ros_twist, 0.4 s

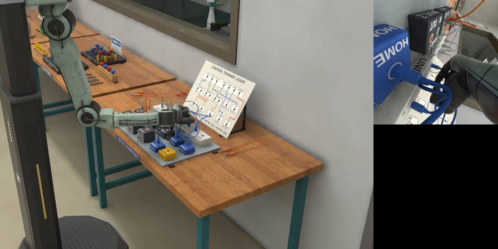R 659 -105 89, 93 -5 -37, 6 100 1, 0, tips 22 47 127, 25 65 130, 8 52 81, -13 49 73. Base. Camera -483 -1840 1078, 48 76 -44, 84 -54 1

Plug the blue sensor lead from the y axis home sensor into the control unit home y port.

twist: {linear: {x: -0.004, y: 0.001, z: -0.024}, angular: {x: 0.00, y: 0.00, z: 0.00}}
gripper: {position: 0.000}
thumb: {thumb_x: 0.000, thumb_y: 0.000, thumb_z: 0.000}
index: {index_x: 0.000, index_y: 0.000, index_z: 0.000}
middle: {middle_x: 0.000, middle_y: 0.001, middle_z: -0.006}
ring: {ring_x: 0.000, ring_y: 0.003, ring_z: -0.009}
cmd_vel: {linear: {x: 0.000, y: 0.000}, angular: {z: 0.000}}
